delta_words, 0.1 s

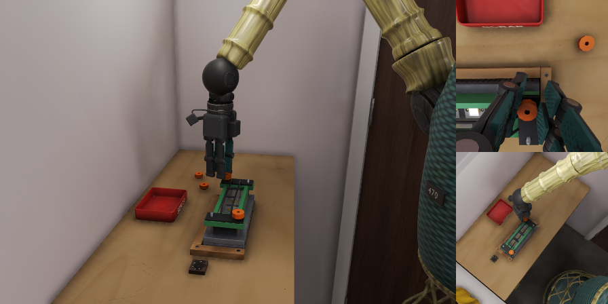R -19 379 937, -1 100 -1, 45 1 89, 24. Camera 1364, 0 34 94, 100 -1 0

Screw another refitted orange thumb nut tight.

R right 7 up 1 away 8 cw 30 close 3
